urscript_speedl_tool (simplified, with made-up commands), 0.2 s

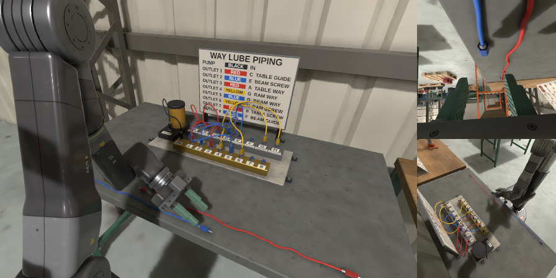R -28 495 404, 74 56 -37, 45 0 89, 44. Base. Camera 1356, 0 53 85, 100 0 0

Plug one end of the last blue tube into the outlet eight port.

speedl(in_tool([0.080, 0.000, 0.113, 0.00, 0.00, 0.00]), a=5)
rq_move(198)
set_base([0.000, 0.000, 0.00])
